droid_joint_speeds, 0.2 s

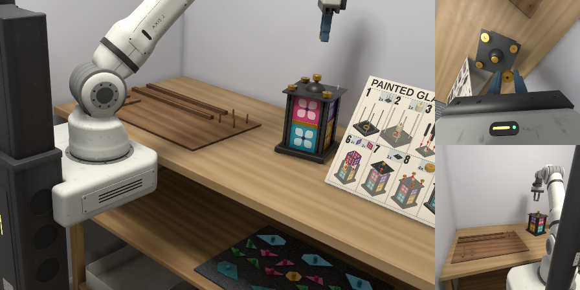R joints 21 37 55 1 88 -150, 660 -233 332, 0 1 -100, 78 62 1, 25. Torso joints 508. Base. Camera -669 -1005 626, 70 60 -39, 67 -74 6

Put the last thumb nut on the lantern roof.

[0.17, 0.20, 0.29, -0.01, -0.47, -0.76, 1.00, 0.000, 0.000, 0.000, 0.00]
